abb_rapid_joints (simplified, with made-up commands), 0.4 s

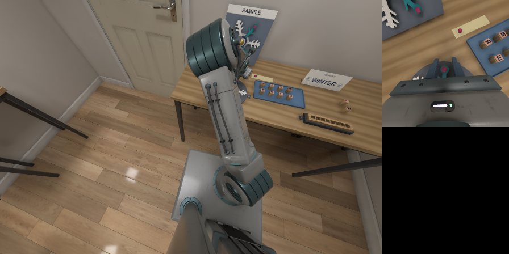R joints -49 43 -53 108 -136 -12 -1, 668 26 867, 58 -27 -76, -43 -90 0, 32. Torso joints 416. Base. Head 14 63. Camera -16 167 1407, 44 11 -89, 25 -97 0
MoveAbsJ [-49.3,42.6,-53.2,108.1,-135.6,-12.0,-1.0], v10, fine, tool0;
g_MoveTo 32.5;
Set_torso [416.1];
Set_base [0.0,0.0,0.0];
Set_head [14.2,63.0];

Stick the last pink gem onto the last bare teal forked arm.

MoveAbsJ [-35.4,43.2,-47.2,100.2,-138.1,-14.0,-4.4], v300, fine, tool0;
